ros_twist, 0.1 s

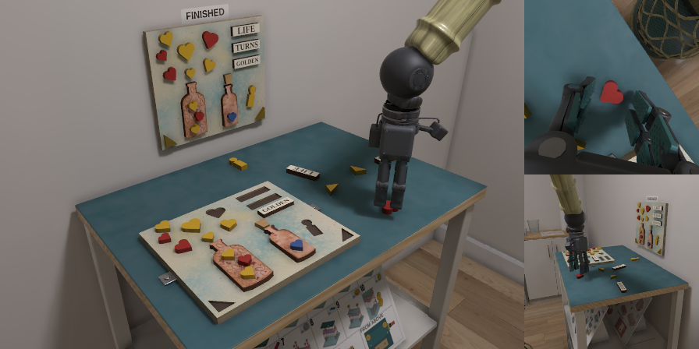R 501 -103 44, 0 0 -100, -45 89 0, 54. Base. Camera 156 582 477, 63 -62 -47, -71 -70 -2

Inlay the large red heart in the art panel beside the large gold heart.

twist: {linear: {x: -0.003, y: -0.001, z: -0.034}, angular: {x: 0.01, y: 0.00, z: -0.05}}
gripper: {position: 0.054}
cmd_vel: {linear: {x: 0.000, y: 0.000}, angular: {z: 0.00}}
